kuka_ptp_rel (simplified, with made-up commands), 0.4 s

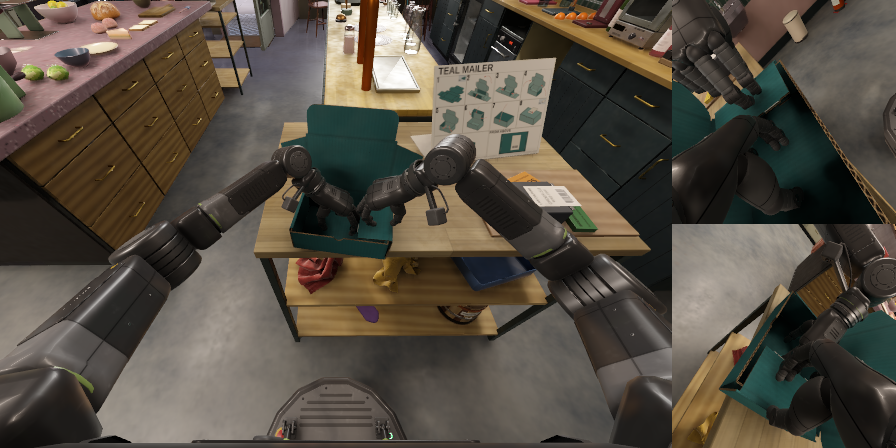R joints 54 35 -48 102 71 -79 -33, 474 -108 938, 16 -10 -98, 18 98 -8, 35, tips 15 19 124, 23 64 122, 7 74 125, -10 40 66, -21 39 59. L joints 63 15 -62 66 87 -74 -58, 509 -4 867, 1 0 -100, 13 99 0, 58, tips 15 -12 124, 23 -85 125, 6 -86 125, -10 -40 65, -21 -39 59. Torso joints 313. Base. Head 0 49. Camera 79 1 1400, 64 0 -77, 0 -100 0

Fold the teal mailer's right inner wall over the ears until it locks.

R: PTP_REL {A1 -0.84, A2 0.25, A3 -1.83, A4 1.33, A5 -4.31, A6 1.13, A7 -0.25}
R: GRIP(27.2)
R: SET_thumb({thumb_x 0.0, thumb_y 2.5, thumb_z 0.2})
R: SET_index({index_x 0.5, index_y -2.3, index_z -0.2})
R: SET_middle({middle_x 0.0, middle_y -6.2, middle_z 0.0})
L: PTP_REL {A1 0.07, A2 -0.14, A3 0.02, A4 -0.34, A5 0.06, A6 -0.05, A7 -0.17}
L: GRIP(60.9)
SET_base({forward 0.1, left 0.3, turn_left 0.05})
